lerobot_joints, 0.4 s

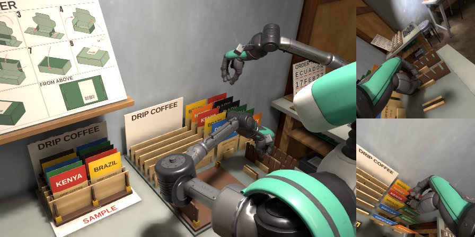R joints 111 47 -76 102 -115 84 -126, 590 -155 315, 14 0 -99, 99 -1 14, 9, tips 15 35 124, 24 59 126, 6 59 126, -10 40 66, -21 40 59. L joints 85 10 -85 87 88 -49 -18, 431 -200 76, 0 -13 -99, 0 99 -13, 0, tips 15 -39 124, 23 -54 125, 6 -54 125, -10 -40 61, -21 -39 55. Torso joints 211. Base. Camera -143 596 784, 69 -50 -52, -58 -81 2
{"right_j1.pos": 110.8, "right_j2.pos": 46.8, "right_j3.pos": -76.1, "right_j4.pos": 101.7, "right_j5.pos": -114.6, "right_j6.pos": 83.7, "right_j7.pos": -126.2, "right_grip.pos": 9, "right_thumb_x.pos": 15.3, "right_thumb_y.pos": 35.0, "right_thumb_z.pos": 124.3, "right_index_x.pos": 23.9, "right_index_y.pos": 58.7, "right_index_z.pos": 125.9, "right_middle_x.pos": 5.9, "right_middle_y.pos": 59.3, "right_middle_z.pos": 125.6, "right_ring_x.pos": -10.1, "right_ring_y.pos": 40.3, "right_ring_z.pos": 66.5, "right_little_x.pos": -20.9, "right_little_y.pos": 39.6, "right_little_z.pos": 59.4, "left_j1.pos": 84.5, "left_j2.pos": 9.8, "left_j3.pos": -84.9, "left_j4.pos": 87.1, "left_j5.pos": 87.9, "left_j6.pos": -48.5, "left_j7.pos": -18.4, "left_grip.pos": 0, "left_thumb_x.pos": 14.9, "left_thumb_y.pos": -39.5, "left_thumb_z.pos": 123.7, "left_index_x.pos": 23.2, "left_index_y.pos": -53.9, "left_index_z.pos": 124.7, "left_middle_x.pos": 6.0, "left_middle_y.pos": -53.8, "left_middle_z.pos": 125.4, "left_ring_x.pos": -9.7, "left_ring_y.pos": -40.1, "left_ring_z.pos": 60.9, "left_little_x.pos": -20.6, "left_little_y.pos": -39.3, "left_little_z.pos": 55.0, "t1.pos": 210.7, "forward.pos": 0.0, "left.pos": 0.0, "turn_left.pos": 0.0}

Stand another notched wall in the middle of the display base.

{"right_j1.pos": 110.9, "right_j2.pos": 46.8, "right_j3.pos": -76.1, "right_j4.pos": 101.7, "right_j5.pos": -114.6, "right_j6.pos": 83.7, "right_j7.pos": -126.2, "right_grip.pos": 9, "right_thumb_x.pos": 15.1, "right_thumb_y.pos": 34.7, "right_thumb_z.pos": 124.4, "right_index_x.pos": 23.9, "right_index_y.pos": 58.7, "right_index_z.pos": 125.9, "right_middle_x.pos": 5.9, "right_middle_y.pos": 58.9, "right_middle_z.pos": 125.6, "right_ring_x.pos": -10.1, "right_ring_y.pos": 40.5, "right_ring_z.pos": 66.3, "right_little_x.pos": -20.6, "right_little_y.pos": 39.5, "right_little_z.pos": 59.3, "left_j1.pos": 87.8, "left_j2.pos": 10.2, "left_j3.pos": -84.3, "left_j4.pos": 88.4, "left_j5.pos": 90.2, "left_j6.pos": -49.8, "left_j7.pos": -16.8, "left_grip.pos": 0, "left_thumb_x.pos": 18.1, "left_thumb_y.pos": -62.6, "left_thumb_z.pos": 113.0, "left_index_x.pos": 21.0, "left_index_y.pos": -42.9, "left_index_z.pos": 119.9, "left_middle_x.pos": 5.1, "left_middle_y.pos": -40.8, "left_middle_z.pos": 118.4, "left_ring_x.pos": -9.6, "left_ring_y.pos": -41.1, "left_ring_z.pos": 57.4, "left_little_x.pos": -20.7, "left_little_y.pos": -39.4, "left_little_z.pos": 52.6, "t1.pos": 210.7, "forward.pos": 0.1, "left.pos": 0.0, "turn_left.pos": 0.0}
